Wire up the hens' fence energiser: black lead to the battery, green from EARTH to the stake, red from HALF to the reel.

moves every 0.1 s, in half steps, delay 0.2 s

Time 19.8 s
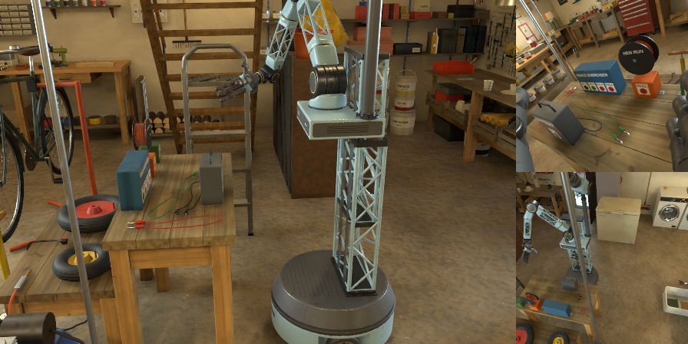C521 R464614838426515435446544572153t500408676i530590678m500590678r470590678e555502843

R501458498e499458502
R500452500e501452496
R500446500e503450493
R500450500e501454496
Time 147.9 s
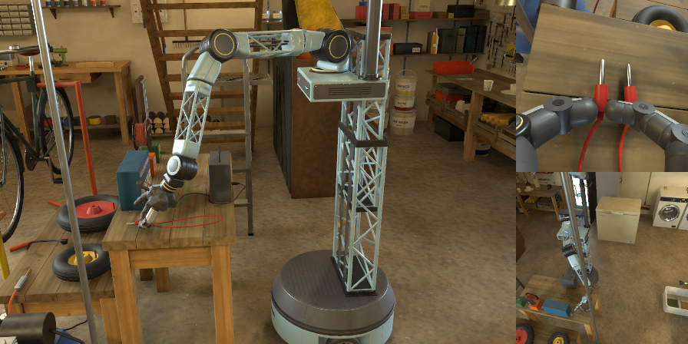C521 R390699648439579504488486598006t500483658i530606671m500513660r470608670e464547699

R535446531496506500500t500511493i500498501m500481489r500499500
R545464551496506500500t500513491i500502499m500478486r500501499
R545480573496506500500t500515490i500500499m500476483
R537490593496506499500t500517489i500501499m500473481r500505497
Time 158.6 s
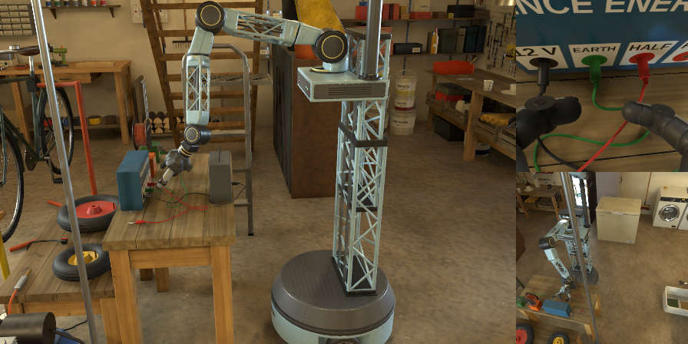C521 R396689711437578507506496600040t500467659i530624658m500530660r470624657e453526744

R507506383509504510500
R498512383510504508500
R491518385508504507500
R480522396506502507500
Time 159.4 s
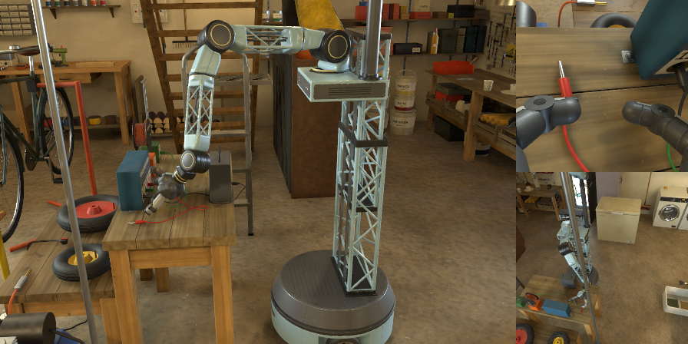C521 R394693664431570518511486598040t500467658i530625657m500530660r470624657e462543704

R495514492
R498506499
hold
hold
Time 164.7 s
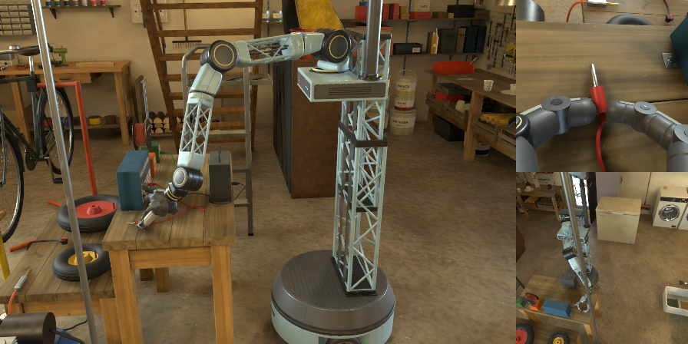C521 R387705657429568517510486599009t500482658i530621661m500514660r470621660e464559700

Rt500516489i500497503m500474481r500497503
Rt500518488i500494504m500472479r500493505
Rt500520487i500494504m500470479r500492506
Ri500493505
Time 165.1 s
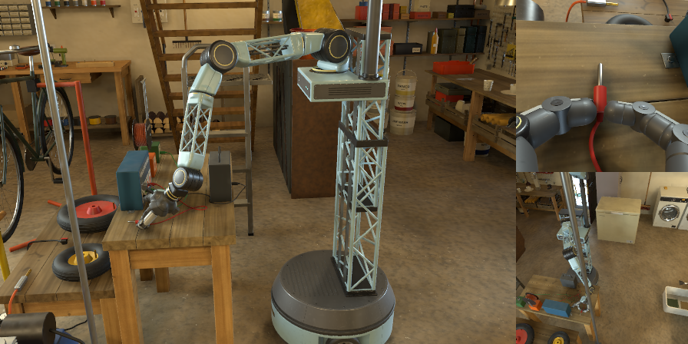C521 R387705657429568517510485598007t500482657i530617664m500512659r470619662e464559700

Ri500492505r500492506
Ri500492505
R500502500
R502494501t500521486i500493504r500492506
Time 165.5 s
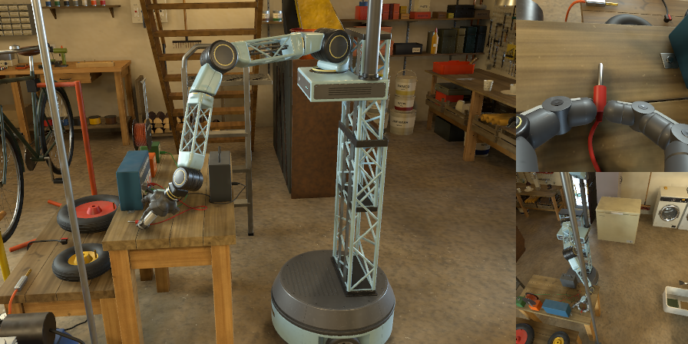C521 R387705657429568518510485598006t500482658i530608670m500512660r470616664e464559699

R504484501
R507468503i500495502r500492505
R513456505t500519487i500497501m500472480r500496503
R517446506t500516489i500495502m500476484r500497502
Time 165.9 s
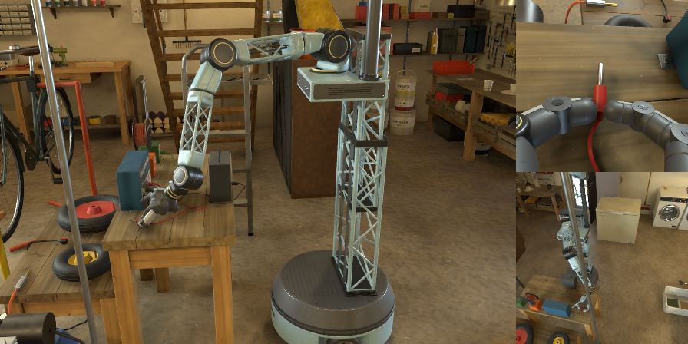C521 R388703657429568517510485598006t500483658i530600674m500512660r470610669e464557700

R519442512498500499500t500513491i500492504m500481488r500493504
R523446528t500512492i500493503m500483489r500497502
R528454549498498499500t500514491i500497501m500480487
R532466572t500516490i500501499m500477485r500501499
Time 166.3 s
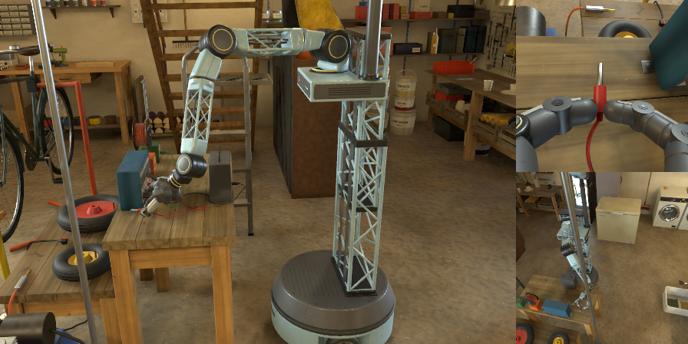C521 R392691659429569516509486599006t500483658i530593677m500512660r470603673e463546702

R532476589499498497500t500518488m500474482r500503498
R532482600499498497500t500520486i500502499m500471479r500503498
R528484605499498497500m500470478r500499500
R525488608499498497500r500499501
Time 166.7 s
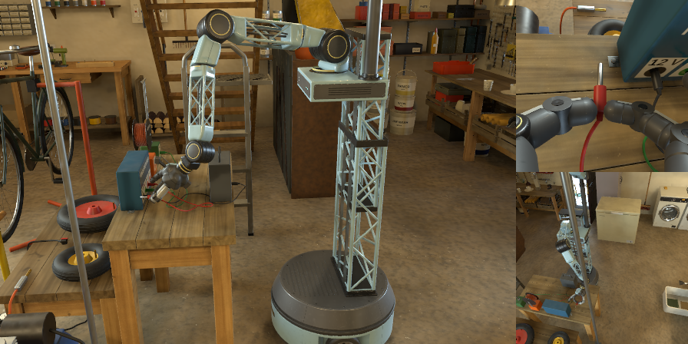C521 R398685675429569514507487599006t500483658i530593677m500512660r470605672e461533710

R518490610498498499500i500501500r500498501
R511490611496498499500t500518488i500499500m500474482r500497501
R505492611t500515490i500495502m500479486r500498501
R499494613498498499500t500511492i500494502m500484490
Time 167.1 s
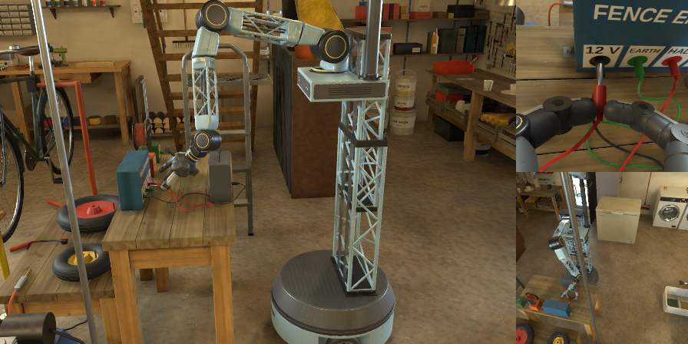C521 R403682697429570512505489599006t500483658i530594677m500512660r470604673e458525724

R494496611498496499500t500510493i500498501m500486492r500507496
R491498612498496499500i500502499r500508495
R491500612498496499500
R492504610i500504499r500505497
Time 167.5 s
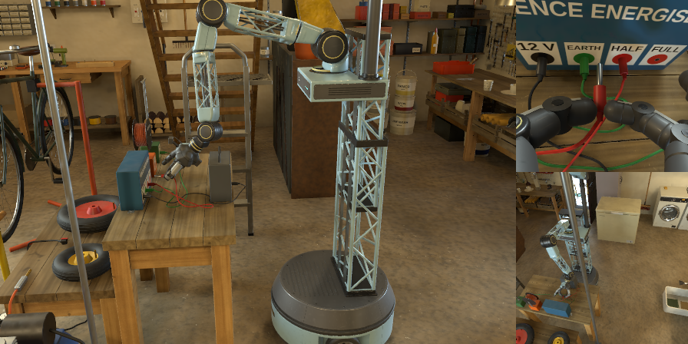C521 R402681720430571509503491600006t500483658i530589678m500512660r470601675e455520742

R490506610496498499500
R491510612496498500500
R491512612496496500500t500511493i500501499m500484491
R492518610496496500500t500510494m500486492
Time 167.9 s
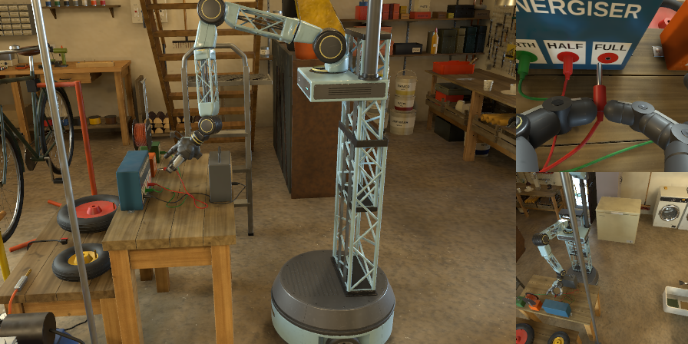C521 R400682743430571506501492600006t500483658i530594677m500512660r470606672e454519761

R491522608e510518592
R491526608496498500500t500511493m500484491e512526590
R485528606496496500500m500485491
R483530601497496503500m500484491
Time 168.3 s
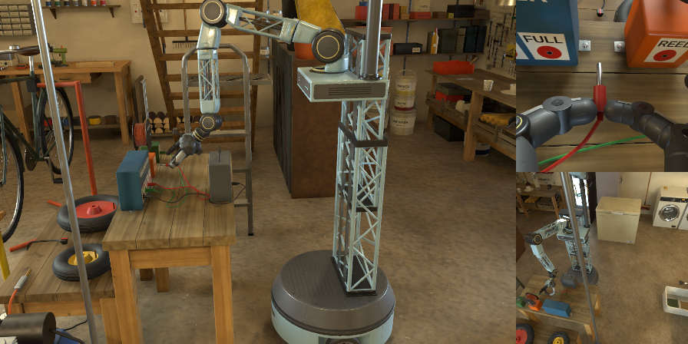C521 R398686766430571503499495600006t500483658i530594676m500512660r470607671e456522782

R480530591497496503500t500513491m500481488
R479526567t500515490m500478486
R478520547497498501500t500517488m500475483
R481514523t500519487m500473480
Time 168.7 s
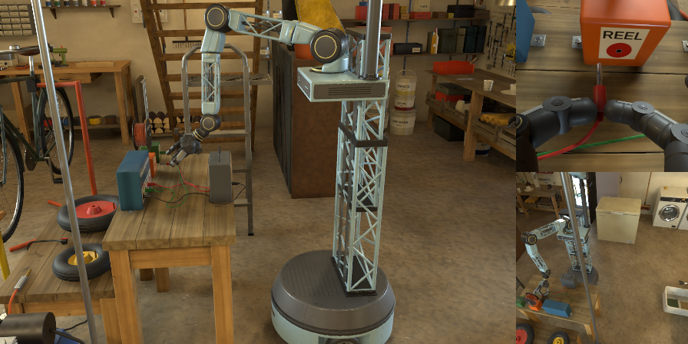C521 R394692785429570499497497600006t500483658i530595676m500512660r470607671e459529801

R486508509t500517488i500499501m500475483
Rt500515490m500478486
Rt500512492i500497501m500483489r500499500
Rt500510494i500498501m500486492
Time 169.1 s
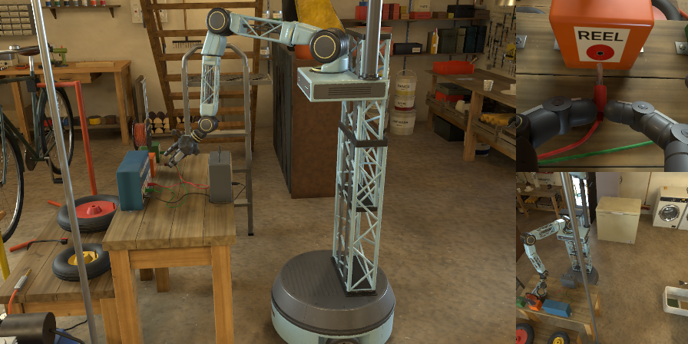C521 R391695790428570498496498600006t500483658i530595676m500512660r470607671e461533807

Rr500501500
Ri500501500r500496502
hold
R499500497
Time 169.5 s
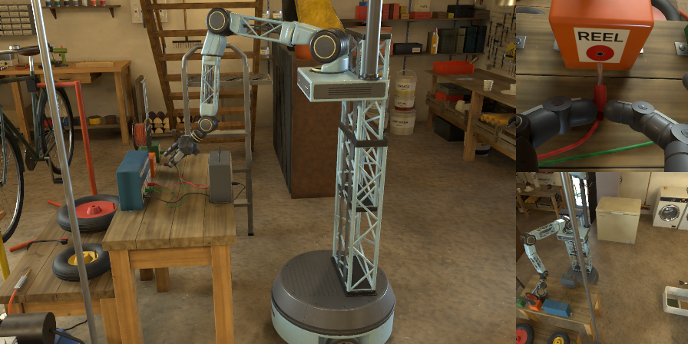C521 R391695790428570498496498600006t500483658i530593677m500512660r470606671e461533807

Rt500510493i500501499r500496502
hold
hold
Rr500497501
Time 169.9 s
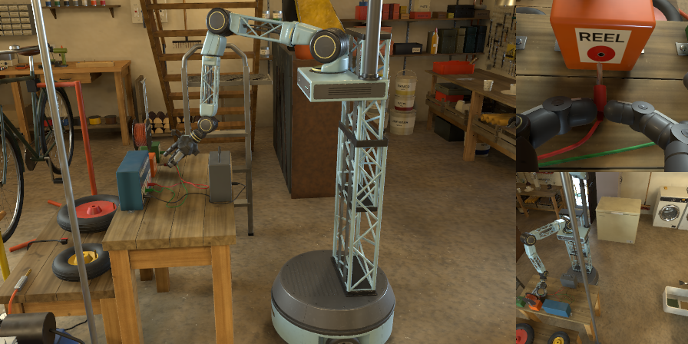C521 R391695790428570498496498600006t500483658i530593677m500512660r470601674e461533806

R496500499
R492500499501502498500
R489500500503504499500r500497501
R487498499
R490500498
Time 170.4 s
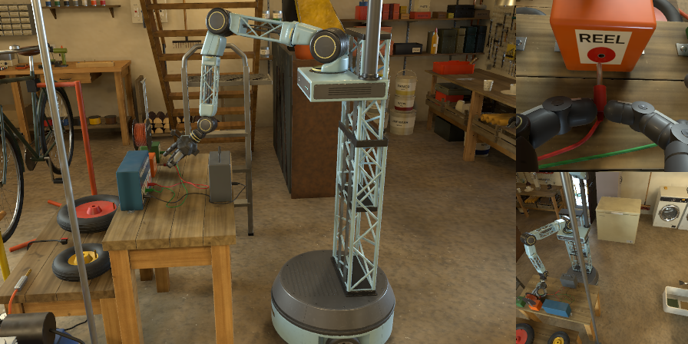C521 R390695789429570499496498600006t500483658i530594676m500512660r470597675e460533806

R491500501
R491500501
R489498500
R490498498
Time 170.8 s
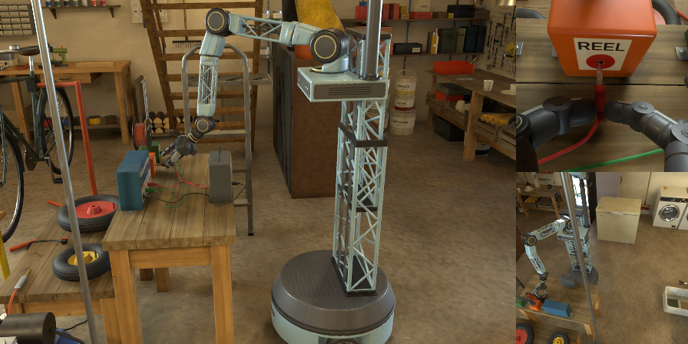C521 R388695789429570500498497600006t500483658i530594676m500512660r470595676e460534804

R490500498
R490500498
R489500500
R487498499
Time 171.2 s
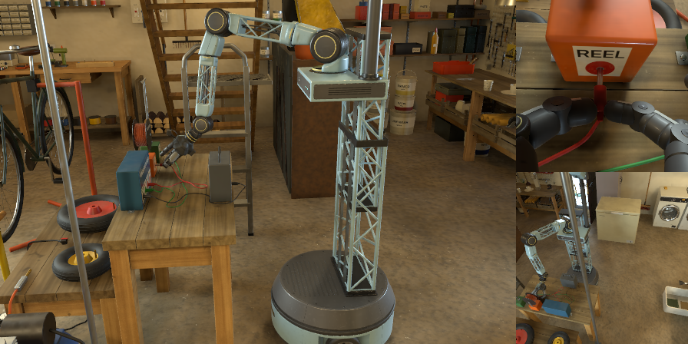C521 R385695789429570500498497600006t500483658i530594676m500512661r470595676e459534803

R487498499t500512492m500483489
Rt500514491m500479487
R494500500t500515490m500476484
Rt500517489m500473481
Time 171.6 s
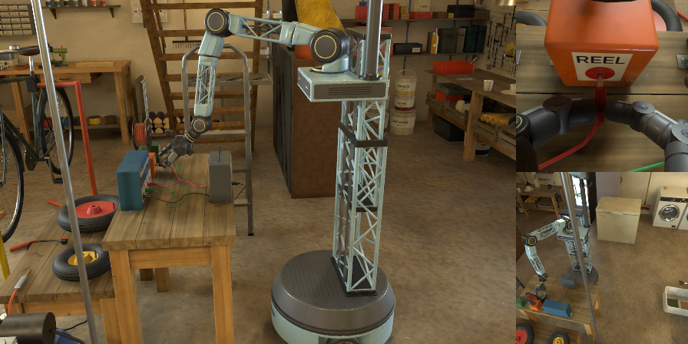C521 R384695789429570500498497600006t500483658i530594676m500512661r470595676e459534803

Rt500519487m500471478
Rt500515490m500476483
R498500499t500505497m500491495
R503500499t500499500m500500501
R509504499m500501500
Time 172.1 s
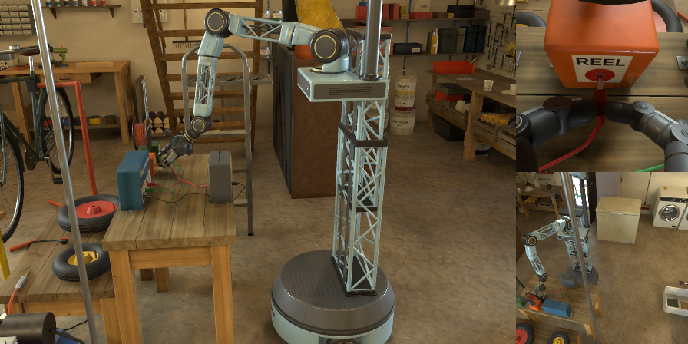C521 R383695789429570500498497600006t500483657i530594676m500512661r470595676e459534803

R515508499499500502500t500499500
R519510501t500498500m500502500
R518510503t500496500m500504500
Ri500506497m500505500r500505497e499508502
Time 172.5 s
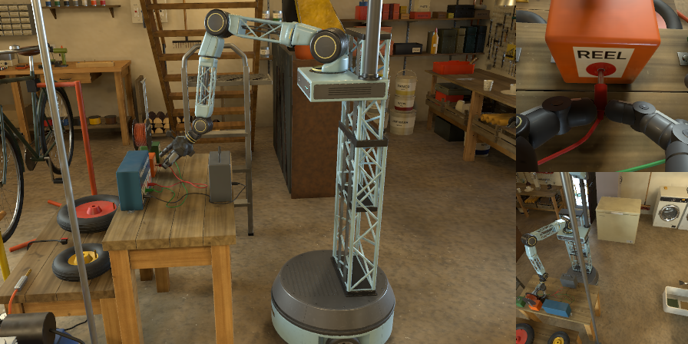C521 R385696789428570500498497600008t500482657i530594676m500513661r470595676e459535803

R504502500t500498500i500518491m500504499r500516491
R501500498i500520489r500517491
Ri500516490r500521487
Ri500513490r500515489
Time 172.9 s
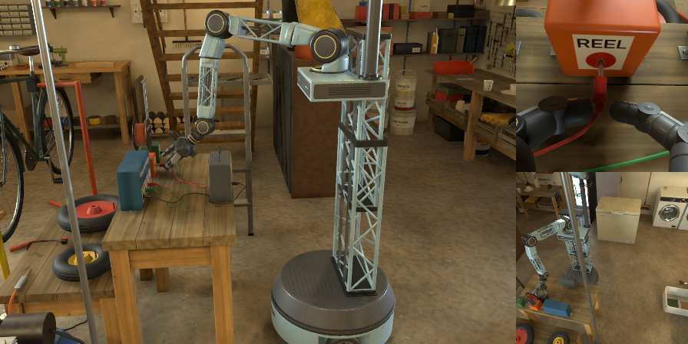C521 R387697789428570500498498600015t500479657i530606671m500518661r470604671e459536804

Ri500510492r500511492
Rt500504501i500508493m500496500r500506495
Rt500505501m500495500
Rt500505500m500495500
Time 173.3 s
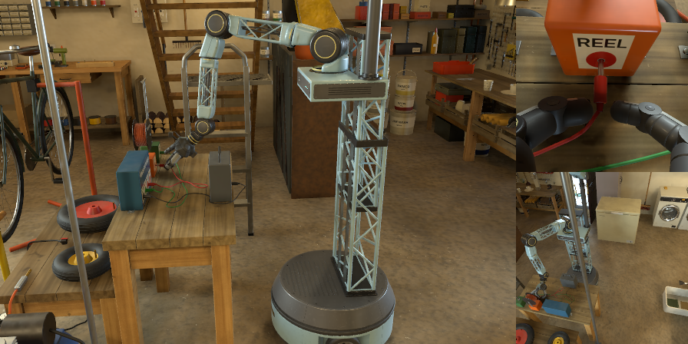C521 R387697789428570500498498600016t500479657i530621660m500518660r470622659e459536804

Rt500504500m500495500
Rt500504500m500495500
Rt500501500m500500499
Rt500507495i500497503m500487492r500498502
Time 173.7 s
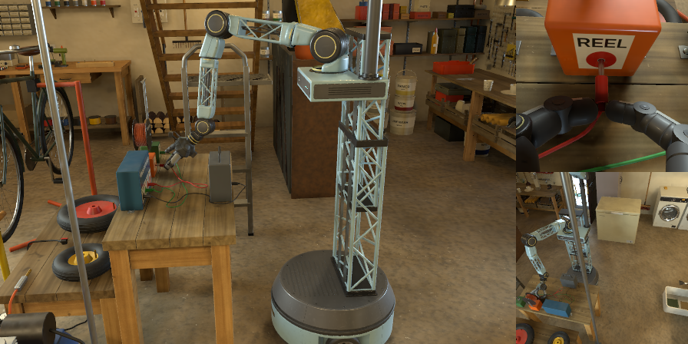C521 R387697789428570500498498600007t500484658i530624657m500514661r470625657e459536804

Rt500515490i500495505m500475483r500495504
Rt500520485i500493506m500467475r500491507
Rt500520486i500492506r500492506
Ri500492506m500467475r500492506
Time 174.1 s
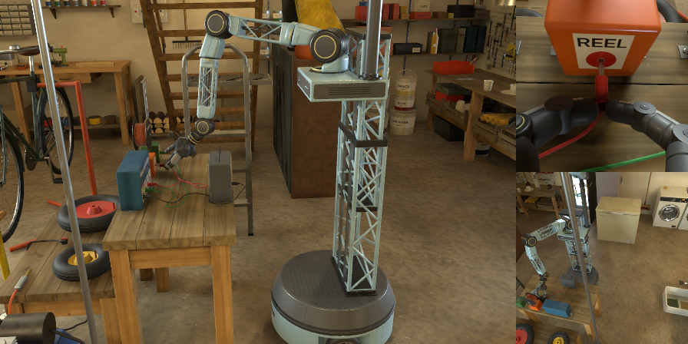C521 R387697789428570500498498600006t500484659i530622660m500513661r470621660e459536804

Rt500521485i500492506r500492505
Ri500492505r500492505
Ri500492505m500466475r500492505
Ri500492505r500492505
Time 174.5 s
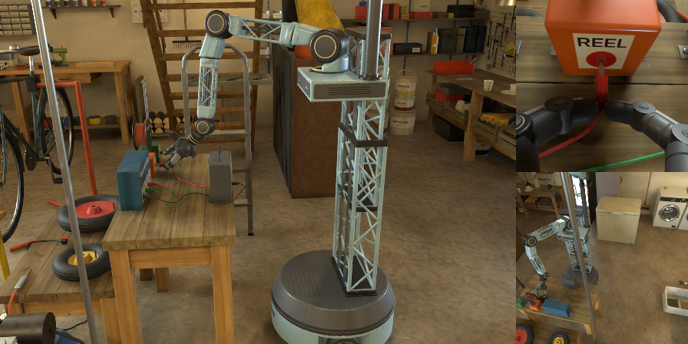C521 R387697789428570500498498600006t500484659i530612667m500513661r470610668e459536804

Ri500492505r500492505
R496500500i500492504m500466474r500492504
R494500500
R490500498t500522485i500496502r500496502
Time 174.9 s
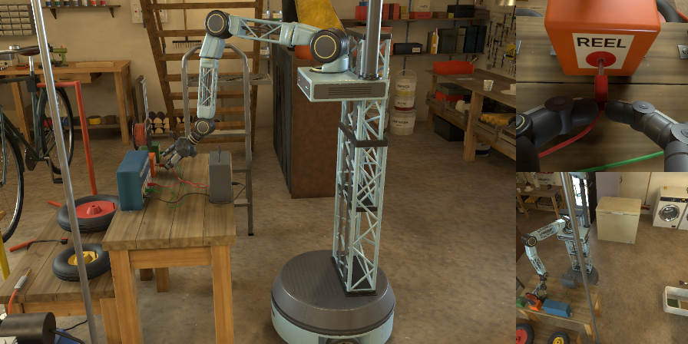C521 R387697789428570500498498600006t500484659i530602673m500513661r470601673e459536804

R487500499i500496501r500497501
R485500499
R483500500
R481500499
R478500500
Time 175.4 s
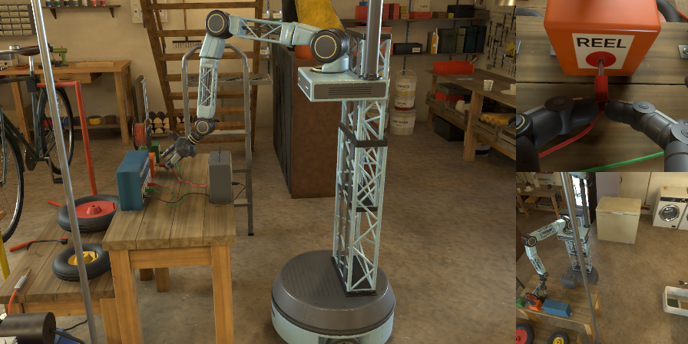C521 R387697789428570500498498600006t500484659i530594676m500513661r470595676e459536804

R481502499
R483500500
R481502499
R478500500
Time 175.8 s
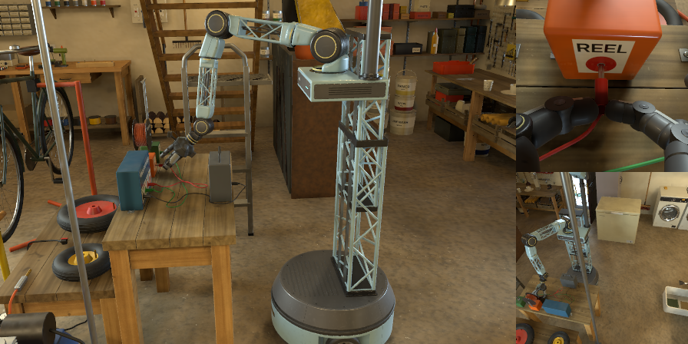C521 R386697789428570500498498600006t500484659i530594676m500513661r470595676e459536804

R477500500
R473500498
R470500499
R468500499
R478504500500500500500
R477504500
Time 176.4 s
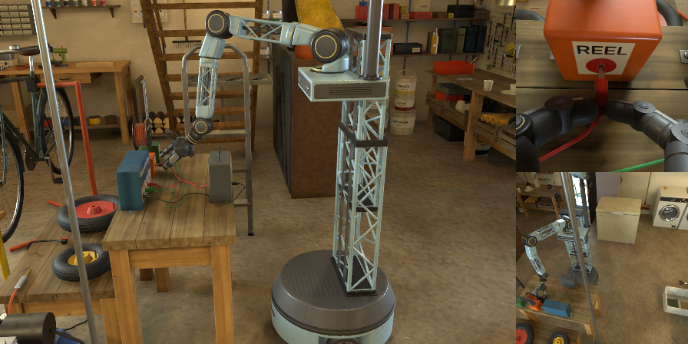C521 R384696789428569500497498600006t500484659i530594676m500513662r470595676e459536803

R475504499
R472504500
R470504499
R468504499
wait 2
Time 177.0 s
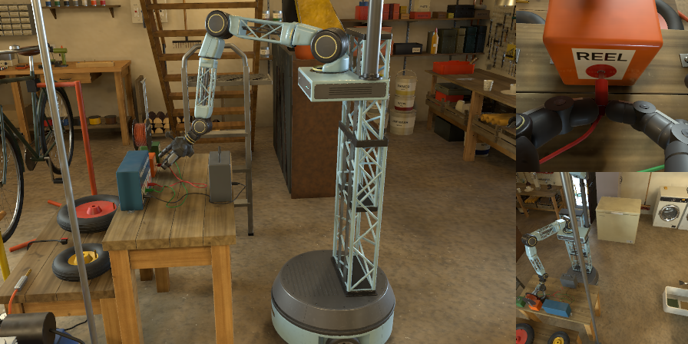C521 R384696789428570500497498600006t500484658i530594676m500514661r470595676e459536803

R497504501
hold
hold
hold
hold
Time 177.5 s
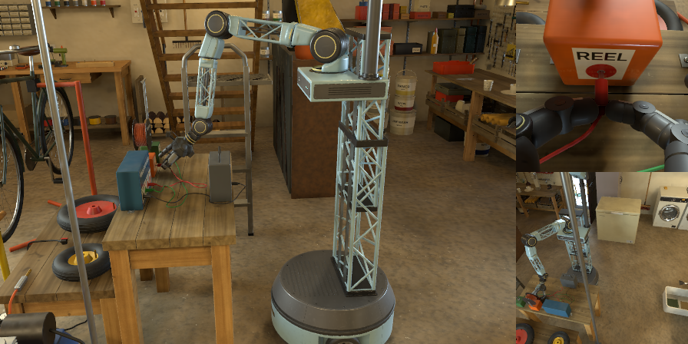C521 R384696789428569500497497600006t500484659i530594676m500513661r470595676e459536804

hold
R494500500
R496494500
hold
hold
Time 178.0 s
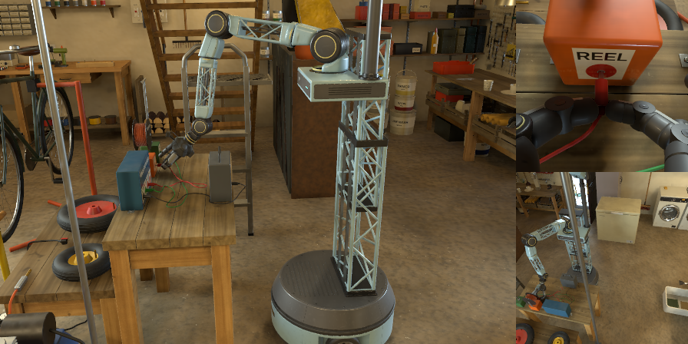C521 R384696789428569500497498600006t500484659i530594676m500513662r470595676e459536804

hold
R496498499t500520486i500503499m500469476r500503499
R498500499500500500500t500511492i500512494m500482487r500513493
R502502501500500494500t500500498i500522488m500498496r500521488
R504506501501500485500t500495499i500521487m500505498r500525483
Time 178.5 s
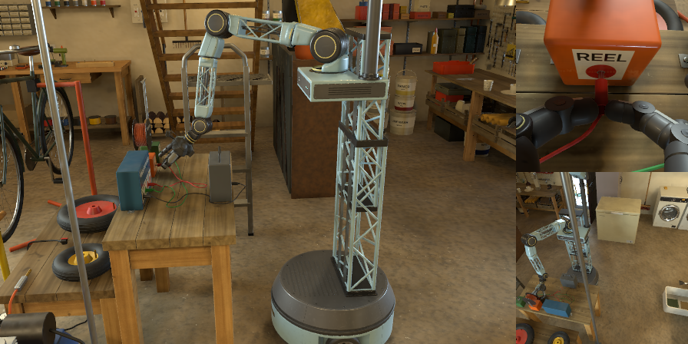C521 R384696789428570500497498600006t500484659i530595676m500513662r470595676e459535804

R506508502502500479500t500495499i500516489m500506499r500518487
R506506500502500479500t500495499i500511491r500510492
R504502501501500485500t500497500
R502502501t500499500m500501500
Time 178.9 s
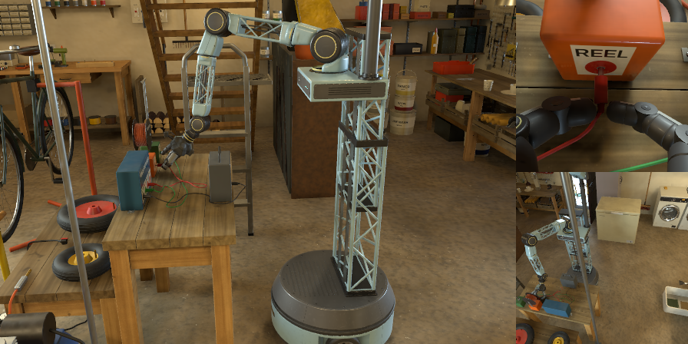C521 R385697789434575500497497600012t500481658i530617663m500516659r470621660e459533801

Rt500501500m500499500
Rm500499500
Rt500502500m500498500
Rt500505500m500495500
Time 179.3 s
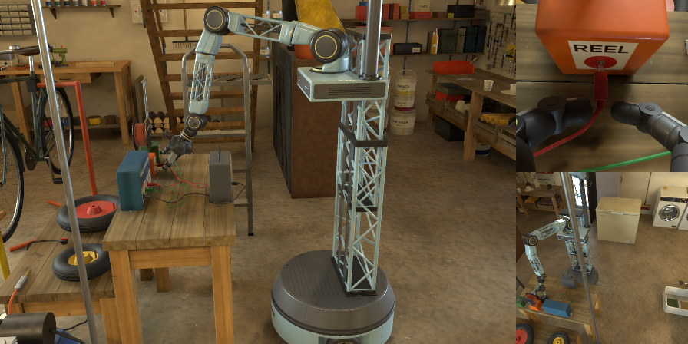C521 R385698789439579500497497600016t500479657i530624657m500518660r470624657e458531799

hold
Rm500495500
Rt500504500m500495500
Rm500495500
Rt500504500m500501500
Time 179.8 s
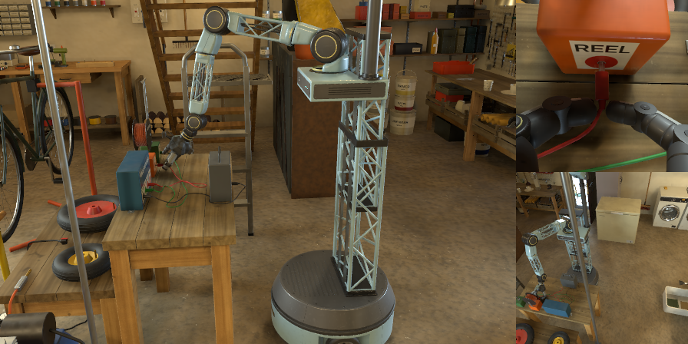C521 R386698789439580500497497600007t500483658i530624657m500513660r470624657e458531799

Rt500499500m500499499
Rt500507496i500497503m500487493r500497503
Rt500514491i500494505m500475484r500493506
Rt500519487i500493506m500469476
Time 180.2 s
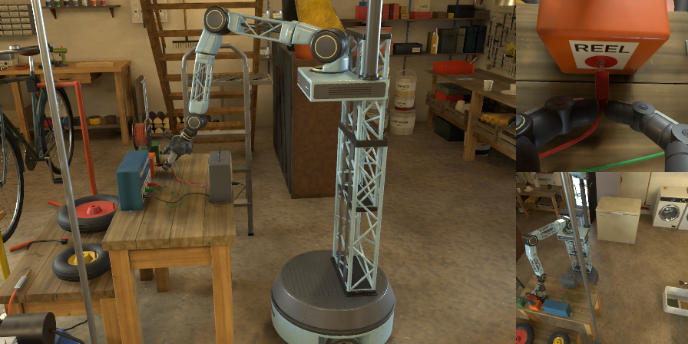C521 R386698789439579500497497600005t500485658i530624657m500513661r470624657e458531799

Rt500518488i500492506m500472479r500492506
Rt500515491i500492506m500478485r500492506
Rt500512494i500492506m500482489r500492506
Rt500514492i500492505m500479486r500492505
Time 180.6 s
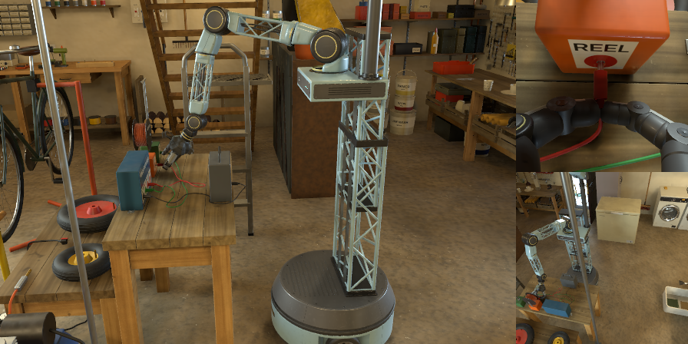C521 R386698789439580500497497600000t500487656i530617663m500507658r470617663e458531799

Rt500516491i500492505m500476484r500492505
Rt500518489i500492505m500473481r500492505
Rt500518488i500492505m500472479r500492505
R496498500t500518488i500492504r500494503
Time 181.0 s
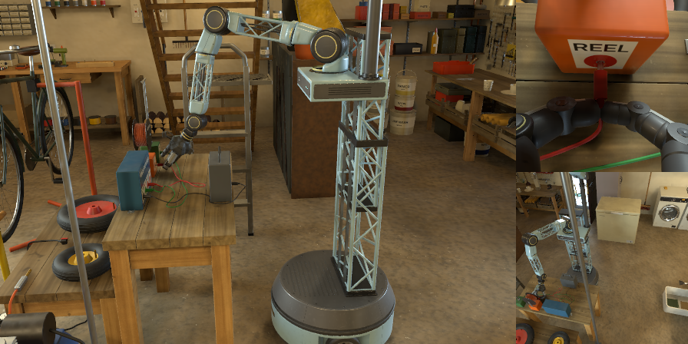C521 R386698789439580501497497600000t500487657i530607670m500508658r470607670e458531799

R492496499r500497501
R490496498i500496502r500499500
R487496499i500497501r500497501
R484496498i500497501r500496502
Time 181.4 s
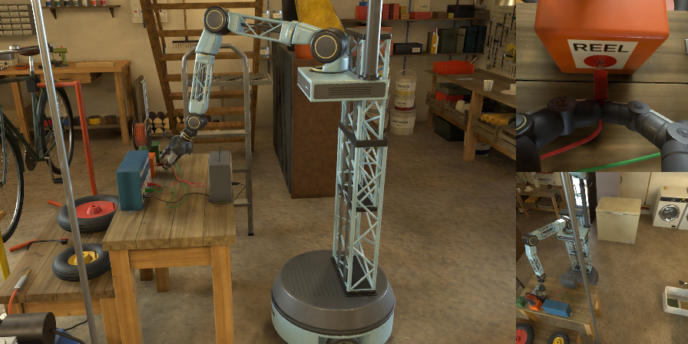C521 R386698789439580500497497600000t500487656i530598675m500508658r470599675e458531799

R481496499
R479496498
R477496498
R475494499
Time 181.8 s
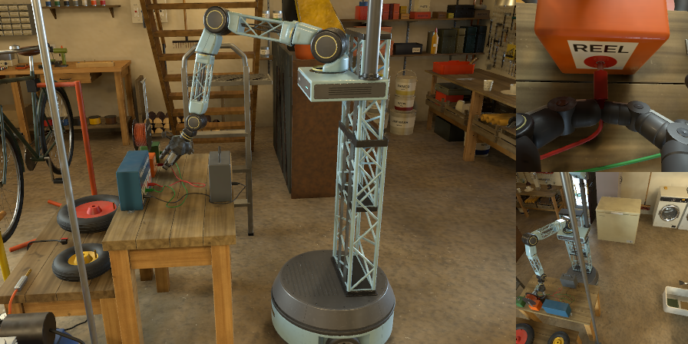C521 R385698789440580500497497600000t500487656i530594676m500508658r470596676e458532799

R473494498
R471494497
R468494499
R467492498
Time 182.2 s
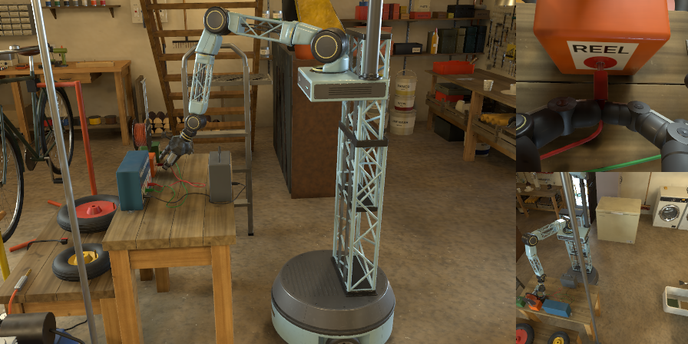C521 R385698789440580500497497600000t500488655i530594676m500508657r470595676e458532799

R464492499
R470492499
R473492498
hold
